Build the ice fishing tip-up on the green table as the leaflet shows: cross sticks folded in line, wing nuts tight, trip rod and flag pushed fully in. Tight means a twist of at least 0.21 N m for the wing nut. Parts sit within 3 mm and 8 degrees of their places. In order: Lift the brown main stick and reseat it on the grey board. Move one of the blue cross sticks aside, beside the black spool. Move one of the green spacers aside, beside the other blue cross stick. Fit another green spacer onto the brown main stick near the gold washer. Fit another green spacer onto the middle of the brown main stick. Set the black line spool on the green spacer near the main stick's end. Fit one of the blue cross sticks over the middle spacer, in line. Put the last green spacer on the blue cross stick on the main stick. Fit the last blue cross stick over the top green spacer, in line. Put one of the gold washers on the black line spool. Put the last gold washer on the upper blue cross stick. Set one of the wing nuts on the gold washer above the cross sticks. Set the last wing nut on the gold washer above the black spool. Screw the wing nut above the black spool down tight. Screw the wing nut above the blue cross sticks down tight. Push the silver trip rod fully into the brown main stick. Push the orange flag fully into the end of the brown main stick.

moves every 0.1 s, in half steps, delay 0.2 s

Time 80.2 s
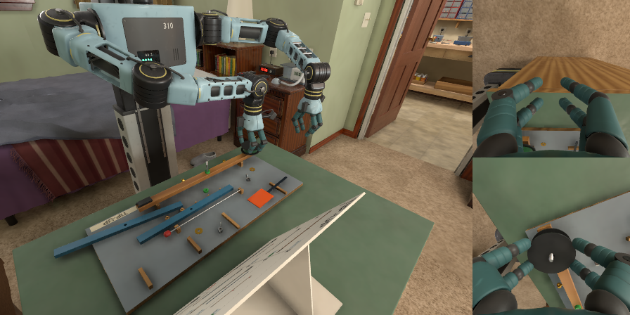C533 R511606434500600500538500408055t519465619i519536619m481536619r481465619e443542399 L566600459500600500569500427026t518521631i519479631m481480631r481521631e534521525

R488450490499496498500i500503504 L480492486
R476448475497490499500t500499500 L460488468
R452458447497476499500i500501500m500501500 L436486443e510490470
R428472423496462500500 L415490421
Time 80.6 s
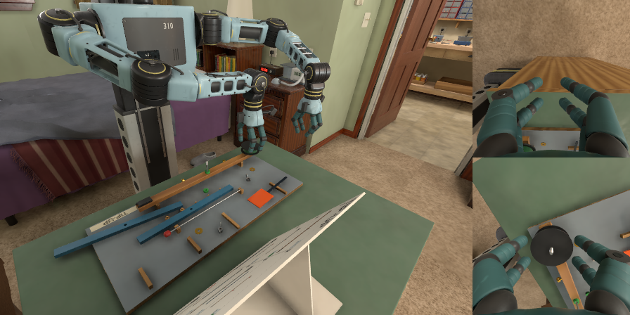C533 R510600433501600500539500408068t519458629i519542628m481542629r481458629e442539395 L565599458500600500569500427026t518521631i519479631m481480631r481521631e535521524

R413484405495452498500r500500499 L401494409
R405492397493448498500 L396498405
R403496396493448498500e409486402 L394500406
R403498396492448501500 L394502407
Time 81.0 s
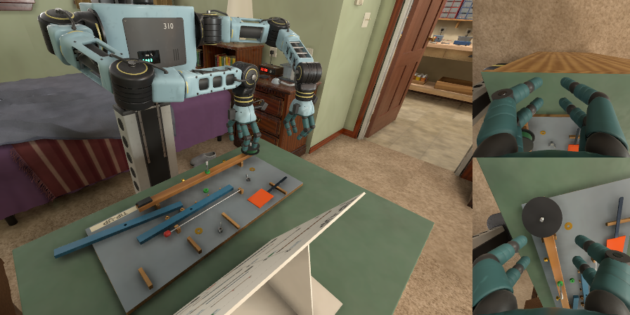C533 R502595423503600498555497416069t519457628i519542628m481542628r481457629e435538383 L554598447501600500569500427026t518521631i519479631m481480631r481521631e536520518

R403498396492448501500 L394502406
R403498396492448501500 L394504406
R403500396492448501500 L394504406
R403500396492448501500 L392506406e483508389
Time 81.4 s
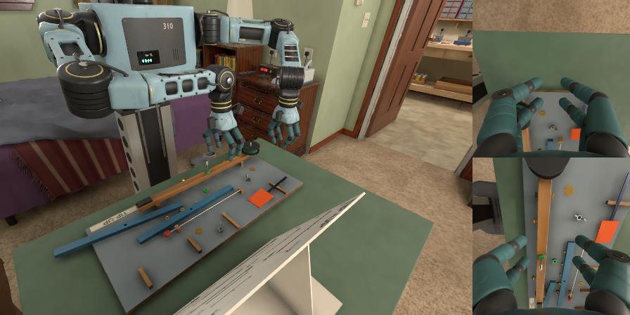C533 R486595406506600495577492436069t519457628i519542628m481542628r481457628e419536367 L537599431501600500569500427026t518521631i519479631m481479631r481521631e538521504

R403502396490448502500 L394506406
R405502395490448502500 L394506406
R405504395490448502500e374470479 L394508407
R405504395488448502500e376468489 L394508407
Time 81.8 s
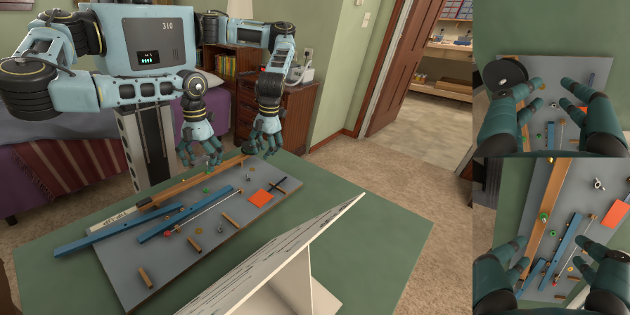C533 R471595388509599492592489462069t519457628i519542628m481542628r481457628e399532357 L520600415500600501569500427026t518521631i519479631m481479631r481521631e536522486

R405502395488448502500 L396508407
R403502398489448504500 L396508407
R406502399489448504500 L396510407
R406504399487448505500 L396512407
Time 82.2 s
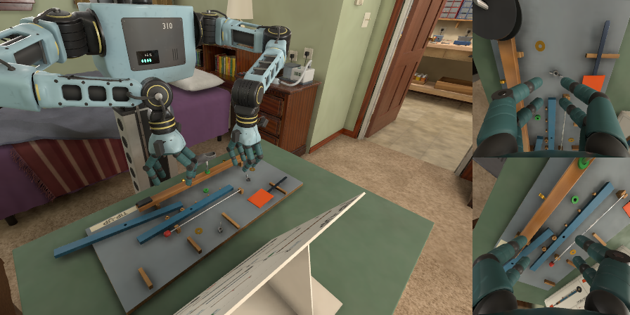C533 R456595370511599489599488492069t519457628i519542628m481542628r481457628e377528355 L502601399500600501569500427026t518521631i519479631m481479631r481521631e528525468

R406504399486448503500 L398514406
R406506399486450503500 L402518411
R408506398486450503500 L416520425
R408506398487450505500 L433520442
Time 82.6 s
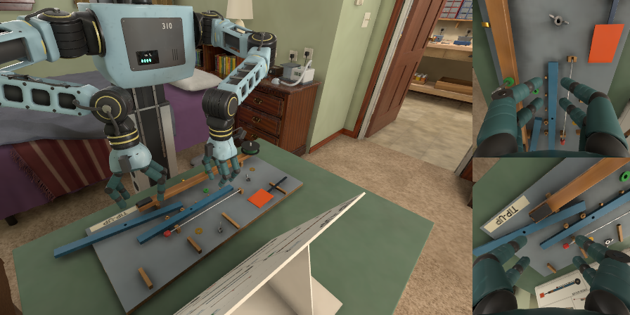C533 R440596353513598486597490523069t519457628i519542628m481542628r481457628e358524359 L485603383500600501569501428026t518521631i519479631m481479631r481521631e514529451

R409508400485450506500 L461514465
R410510404485450506500
R424514418487458505500 L497502497
R439514435489466504500
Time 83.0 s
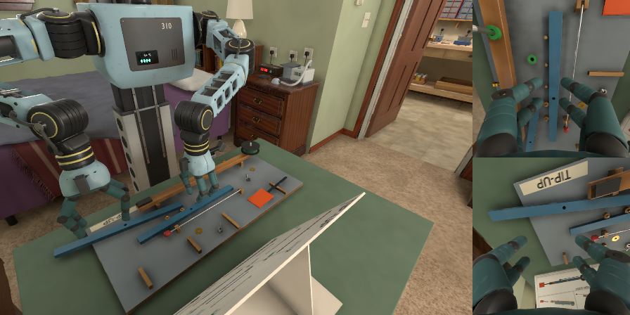C533 R425597335516597484586494550069t519457628i519542628m481542628r481457628e345522365 L472607372500600501569501427026t518521631i519479631m481479631r481521631e498532442

R462510461493480503500
hold
hold
hold
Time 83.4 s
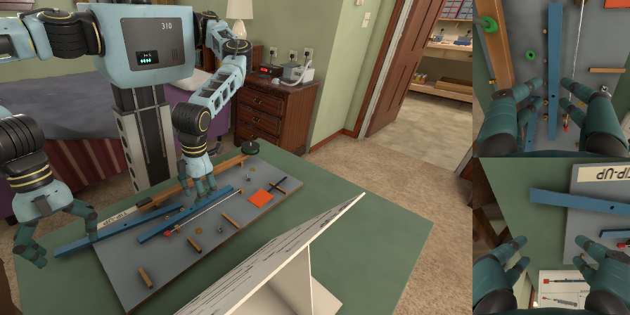C533 R414600323518597482574499567069t519457628i519542628m481542628r481457628e340521368 L472607371500600500569500427026t518521631i519479631m481479631r481521631e497532441

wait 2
L501498502
R503498503
R504498505
R504498505
hold
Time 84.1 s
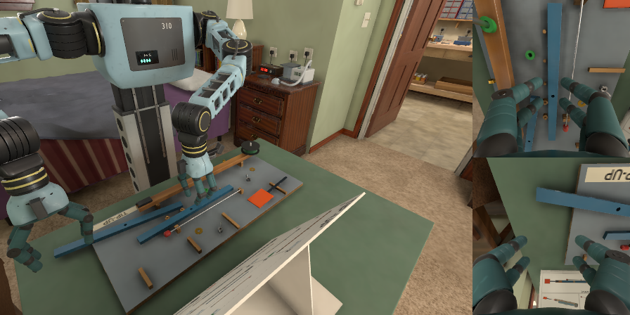C533 R413600322518597481573500568069t519457628i519542628m481542628r481457628e340521369 L472607371500600500569500427026t518521631i519479631m481479631r481521631e497532441

R501498504
hold
hold
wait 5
L501514504
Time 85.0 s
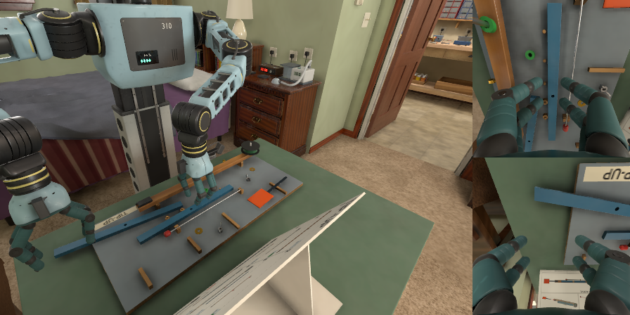C533 R413600323518597481573500568069t519457628i519542628m481542628r481457628e340521368 L472607371500600500569500427026t518521631i519479631m481479631r481521631e497532441

L503528503
L503536503
L503532503
L501528504
L501524504
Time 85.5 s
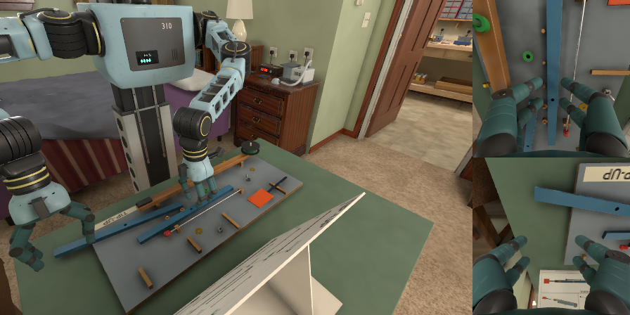C533 R413600323518597481573500568069t519457628i519542628m481542628r481457628e340521368 L472611371500600500569500427026t518521631i519479631m481479631r481521631e496534441

hold
L501506502
L499502503
hold
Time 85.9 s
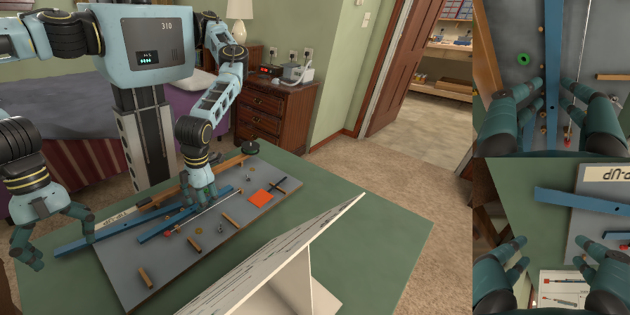C533 R413600323518597481573500568069t519457628i519542628m481542628r481457628e340521368 L473615371500600500569500427026t518521631i519479631m481479631r481521631e494536441

hold
Lt500496500i500504500m500504500r500495500
hold
Lt500495500i500504500m500505500
Lt500495500i500504500m500505500r500494500
Lt500498500i500504500m500505500
